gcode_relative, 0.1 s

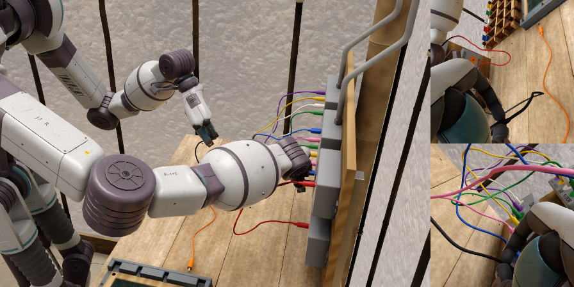R 817 -16 110, 36 15 -92, 19 95 23, 0, tips 27 48 132, 28 67 135, 9 55 79. L 542 92 188, 39 14 -91, -30 95 1, 0, tips 25 -43 134, 28 -69 135, 9 -56 78. Base. Camera 571 -1039 872, -1 85 -52, 100 2 0

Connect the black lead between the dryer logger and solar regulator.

T1 G91 G1 X-5.1 Y2.9 Z0.0 A0.0 B0.0 C0.0 S0.1
T1 M100 (thumb) -0.8 -6.1 3.2
T1 M100 (index) -1.2 6.4 2.6
T1 M100 (middle) 0.0 -1.0 3.0
M100 (base) 0.1 -0.1 0.0
